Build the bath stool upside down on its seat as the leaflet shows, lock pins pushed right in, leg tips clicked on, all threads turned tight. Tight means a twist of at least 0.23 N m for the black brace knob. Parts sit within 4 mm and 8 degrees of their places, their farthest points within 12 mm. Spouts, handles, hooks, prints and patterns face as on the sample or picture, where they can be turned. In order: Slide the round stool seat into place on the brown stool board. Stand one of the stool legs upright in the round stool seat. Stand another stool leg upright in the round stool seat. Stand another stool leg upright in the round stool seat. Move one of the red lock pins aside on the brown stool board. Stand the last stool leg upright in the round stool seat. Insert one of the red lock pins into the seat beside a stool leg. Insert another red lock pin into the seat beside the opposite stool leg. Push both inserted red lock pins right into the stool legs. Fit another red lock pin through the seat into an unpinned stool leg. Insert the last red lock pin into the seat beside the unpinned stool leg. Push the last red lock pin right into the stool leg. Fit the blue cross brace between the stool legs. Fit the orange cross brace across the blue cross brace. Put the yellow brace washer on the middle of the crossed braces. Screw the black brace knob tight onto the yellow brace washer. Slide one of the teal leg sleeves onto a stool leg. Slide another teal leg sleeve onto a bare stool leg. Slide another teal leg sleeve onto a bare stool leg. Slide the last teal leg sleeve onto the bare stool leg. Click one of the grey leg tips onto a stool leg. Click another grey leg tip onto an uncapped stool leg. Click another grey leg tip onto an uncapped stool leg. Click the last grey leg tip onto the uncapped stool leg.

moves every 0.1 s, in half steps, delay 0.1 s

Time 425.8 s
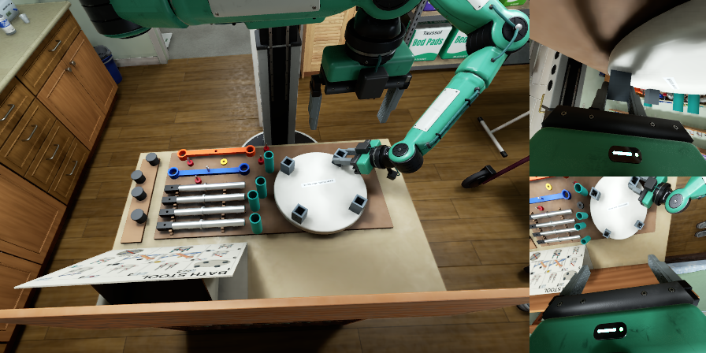C557 R533584332500600500600500508110e444539360 L553676383434558548441500419034e644597416

L517498512
L527498516
L531498517
L530498515
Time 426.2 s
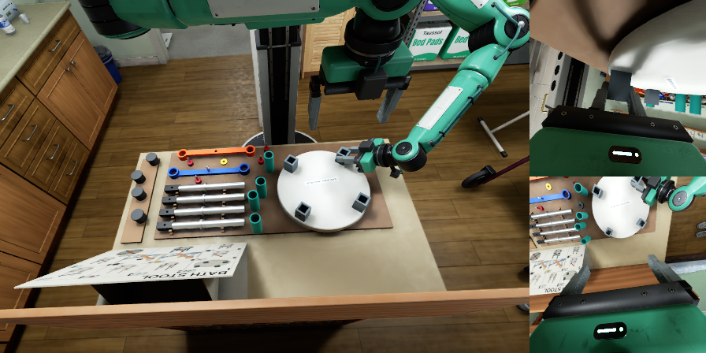C557 R533584332500600500600500508110e444539360 L557676385435558548441500420034e645597418

L524498515
L516498508
L507498504
L502498501
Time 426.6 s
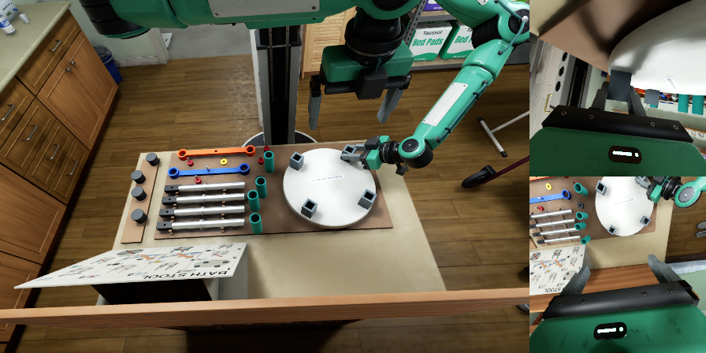C557 R533584332500600500600500508110e444539360 L561676387435558549440500420034e648595421

hold
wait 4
R501500504501500498500
R506504509503502495500e500502500
R511506512506506490500e496500501
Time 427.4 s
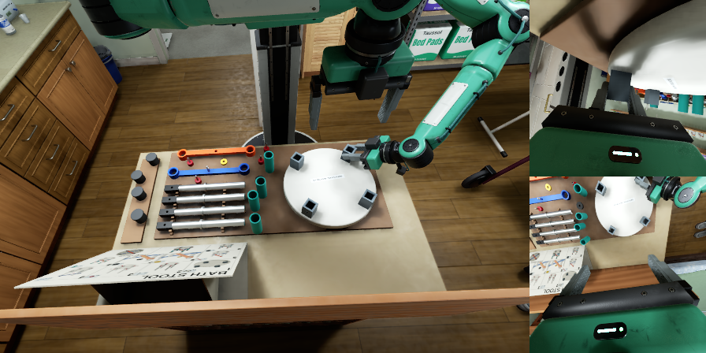C557 R533584332501600501600499508110e444539360 L562676387435558549440500420034e648595422

R516508517507508486500e492504500
R522510521510510481500e489510498
R527512526513512478500e487510499
R530512530517514475500e485512499
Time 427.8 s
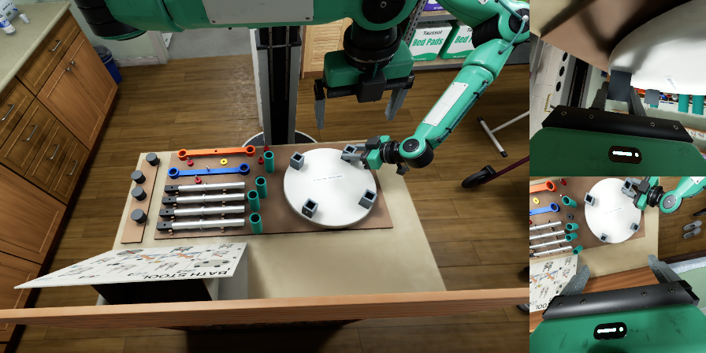C557 R538587335512599506599488501110e442540360 L562676387435558549440500420034e648595422

R535510533522518472500e484512500
R540506536525522467500e480510501
R542502537529528466500e478512501
R544496537533532465500e474512502
